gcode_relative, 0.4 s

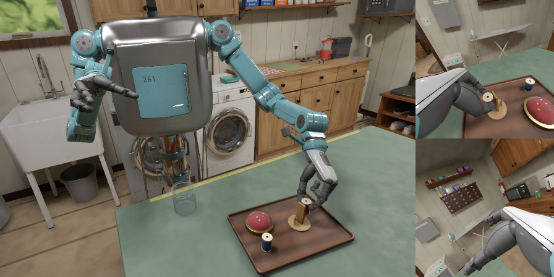R 482 -97 370, 66 71 -25, 75 -64 14, 96, tips 15 -12 123, 21 106 124, 4 106 125. L 580 343 71, 16 -47 -86, -94 -33 0, 8, tips 15 -32 124, 15 -64 125, 6 -45 63. Camera 1017 32 511, -89 12 -44, 17 98 -6

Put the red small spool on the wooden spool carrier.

T2 G91 G1 X0.5 Y0.4 Z-2.1 A0.0 B0.0 C0.0 S0.0
